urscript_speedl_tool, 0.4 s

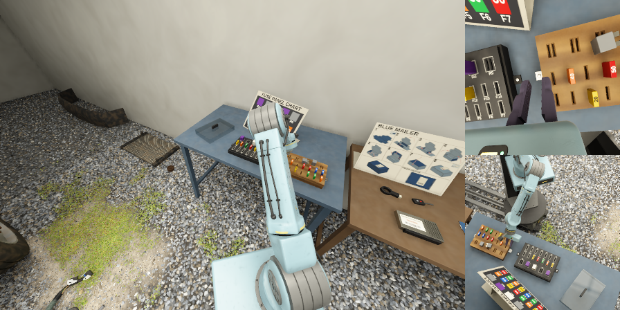R 312 617 678, 29 82 49, 86 0 -51, 19. Base. Head -11 43. Camera 714, 0 68 73, 100 0 0

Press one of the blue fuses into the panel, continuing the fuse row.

speedl(in_tool([-0.001, 0.230, 0.000, 0.01, 0.01, 0.00]), a=5)
rq_move(189)
set_base([0.000, 0.000, 0.000])
set_head([0.00, 0.00])
